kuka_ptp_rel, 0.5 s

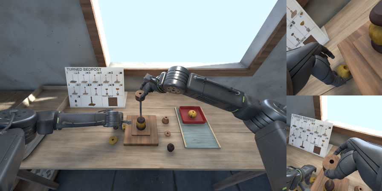R joints 76 36 -70 115 54 -66 89, 520 12 1097, -2 57 -82, 100 4 0, 26, tips 13 12 105, 13 64 105, 5 38 53, -8 35 47, -18 35 43. L joints 75 39 -108 101 32 -59 92, 535 133 836, -2 -4 -100, -100 -7 3, 39, tips 13 -4 105, 12 -75 105, 5 -36 62, -8 -34 55, -17 -33 50. Torso joints 756. Base. Head 0 42. Camera 138 0 1433, 74 0 -67, 0 -100 0

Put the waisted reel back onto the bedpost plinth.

R: PTP_REL {A1 -5.42, A2 0.37, A3 -2.35, A4 -0.39, A5 -6.25, A6 3.93, A7 0.55}
R: GRIP(11.1)
L: GRIP(39.1)
